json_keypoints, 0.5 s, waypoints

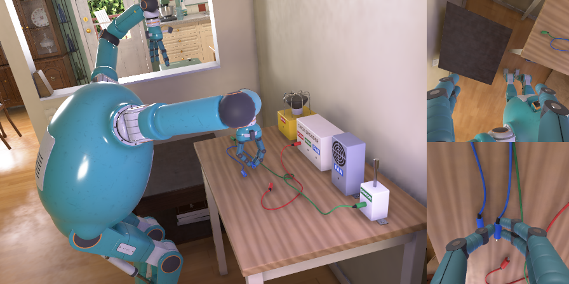R 432 -281 42, -1 -5 -100, 97 -24 0, 6, tips 0 -12 145, 12 11 146, -12 11 146. L 357 256 356, 0 0 -100, 0 -100 0, 126, tips 0 75 145, 12 -74 147, -12 -74 147. Base. Camera -169 -1236 665, 39 82 -42, 86 -49 -13
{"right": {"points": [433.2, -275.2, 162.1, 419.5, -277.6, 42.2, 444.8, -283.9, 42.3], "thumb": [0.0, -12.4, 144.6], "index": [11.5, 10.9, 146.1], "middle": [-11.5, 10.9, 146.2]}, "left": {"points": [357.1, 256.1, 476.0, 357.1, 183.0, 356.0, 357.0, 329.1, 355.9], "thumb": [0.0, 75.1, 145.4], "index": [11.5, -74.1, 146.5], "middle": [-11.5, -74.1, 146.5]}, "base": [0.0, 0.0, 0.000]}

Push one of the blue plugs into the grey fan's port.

{"right": {"points": [435.0, -286.2, 167.9, 424.3, -290.1, 48.1, 444.0, -293.6, 48.1], "thumb": [0.0, 5.8, 136.3], "index": [11.5, -2.6, 140.6], "middle": [-11.5, -2.4, 140.1]}, "left": {"points": [357.3, 255.8, 475.8, 357.4, 182.7, 355.8, 357.3, 328.8, 355.8]}}
